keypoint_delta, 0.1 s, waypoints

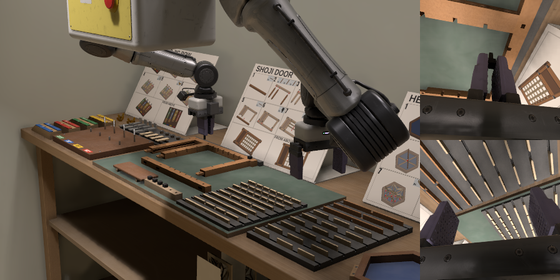R 230 428 1295, 0 100 0, -93 0 -36, 94. L -16 493 1876, 0 100 -1, 81 0 59, 10. Base. Camera 581, 0 27 96, 100 1 0

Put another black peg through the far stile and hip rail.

R500500500 L511516547493500496509501508 B500501500
